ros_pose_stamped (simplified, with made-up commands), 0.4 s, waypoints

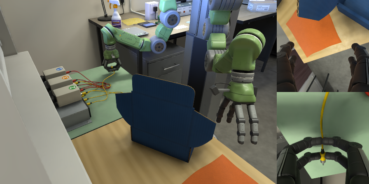R 375 -319 28, 1 -2 -100, 97 -26 1, 0, tips 19 -6 129, 18 5 129, -18 10 128, -18 -11 128. L 351 518 175, 22 26 -94, -48 -81 -34, 126, tips 18 74 147, 18 -74 147, -18 -74 147, -18 74 147. Base. Camera 838 743 619, -44 -71 -55, -84 54 -2
right_pose: {position: {x: 0.3752, y: -0.3190, z: 0.0281}, orientation: {x: 0.792, y: 0.610, z: -0.004, w: 0.010}}
right_gripper: {position: 0.0000}
right_thumb: {thumb_x: 0.0190, thumb_y: -0.0058, thumb_z: 0.1294}
right_index: {index_x: 0.0184, index_y: 0.0047, index_z: 0.1294}
right_middle: {middle_x: -0.0184, middle_y: 0.0100, middle_z: 0.1283}
right_ring: {ring_x: -0.0184, ring_y: -0.0113, ring_z: 0.1283}
left_pose: {position: {x: 0.3508, y: 0.5184, z: 0.1749}, orientation: {x: -0.948, y: 0.265, z: -0.071, w: 0.158}}
left_gripper: {position: 0.1261}
left_thumb: {thumb_x: 0.0184, thumb_y: 0.0740, thumb_z: 0.1466}
left_index: {index_x: 0.0184, index_y: -0.0741, index_z: 0.1465}
left_middle: {middle_x: -0.0184, middle_y: -0.0741, middle_z: 0.1465}
left_ring: {ring_x: -0.0184, ring_y: 0.0741, ring_z: 0.1465}
base: {forward: 0.0000, left: 0.0000, turn_left: 0.000}

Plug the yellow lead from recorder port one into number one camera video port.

right_pose: {position: {x: 0.4218, y: -0.3122, z: 0.0739}, orientation: {x: 0.606, y: 0.785, z: -0.011, w: 0.132}}
right_thumb: {thumb_x: 0.0187, thumb_y: 0.0113, thumb_z: 0.1147}
right_index: {index_x: 0.0184, index_y: -0.0216, index_z: 0.1058}
right_middle: {middle_x: -0.0184, middle_y: -0.0154, middle_z: 0.1088}
right_ring: {ring_x: -0.0184, ring_y: 0.0145, ring_z: 0.1102}
left_pose: {position: {x: 0.3503, y: 0.5187, z: 0.1749}, orientation: {x: -0.948, y: 0.265, z: -0.071, w: 0.158}}
base: {forward: 0.0001, left: 0.0000, turn_left: 0.000}
